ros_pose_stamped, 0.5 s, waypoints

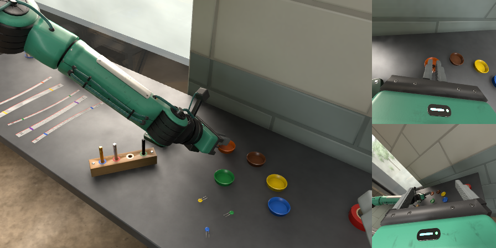R 497 -393 1147, 89 44 -7, 37 -82 -42, 110. L 772 -10 893, 78 -29 -55, -36 -93 0, 9. Camera 140 -308 1471, 66 44 -61, 58 -81 5
right_pose: {position: {x: 0.4972, y: -0.3931, z: 1.1467}, orientation: {x: -0.732, y: -0.007, z: -0.614, w: 0.296}}
right_gripper: {position: 0.1100}
left_pose: {position: {x: 0.7722, y: -0.0103, z: 0.8929}, orientation: {x: 0.866, y: -0.160, z: 0.466, w: 0.084}}
left_gripper: {position: 0.0091}

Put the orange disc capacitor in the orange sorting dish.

right_pose: {position: {x: 0.4974, y: -0.3932, z: 1.1465}, orientation: {x: -0.732, y: -0.008, z: -0.614, w: 0.296}}
left_pose: {position: {x: 0.7893, y: -0.0170, z: 0.8742}, orientation: {x: 0.866, y: -0.160, z: 0.466, w: 0.084}}
left_gripper: {position: 0.0064}
